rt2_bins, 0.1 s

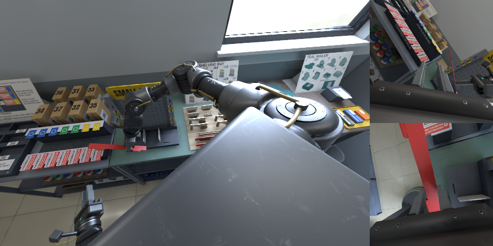R 511 -5 159, 10 40 -91, 86 -50 -12, 27. L 421 217 192, 97 -14 -19, -1 -82 58, 26. Base. Head -41 56. Camera 104 -46 795, 42 -37 -83, -65 -76 0

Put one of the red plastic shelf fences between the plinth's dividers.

0 128 128 128 128 128 128 221 134 114 127 115 129 122 196 128 128 128 128 128
